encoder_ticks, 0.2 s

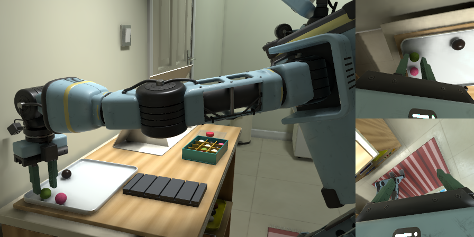R joints 148 83 -102 112 -81 104 -150, 402 -459 215, -1 -1 -100, 0 -100 1, 110. L joints 102 63 -72 51 82 -88 -13, 531 636 49, -1 0 -100, 0 -100 0, 32. Torso joints 386. Base. Camera -160 991 423, 60 -75 -27, -78 -63 2
3728,2996,882,3324,1130,3236,337,110,3204,2763,1231,2624,2979,1049,1900,32,386,0,0,2048

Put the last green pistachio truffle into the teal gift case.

3728,2996,882,3324,1130,3236,337,110,3197,2762,1232,2622,2980,1055,1899,32,386,0,0,2048
